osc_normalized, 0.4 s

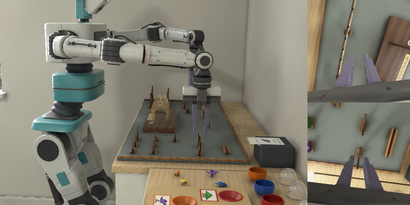R 603 -359 92, 0 -1 -100, 100 7 0, 24. L 570 57 157, 2 -7 -100, -90 -45 2, 24. Base. Camera 612 -1636 466, -13 97 -20, 99 14 1

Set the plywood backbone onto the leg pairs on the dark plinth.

[0.000, 0.000, 0.000, 0.000, 0.000, 0.000, 0.62, 0.222, 0.103, -0.095, -0.020, -0.028, -0.434, 0.62, 0.000, 0.000, 0.000]
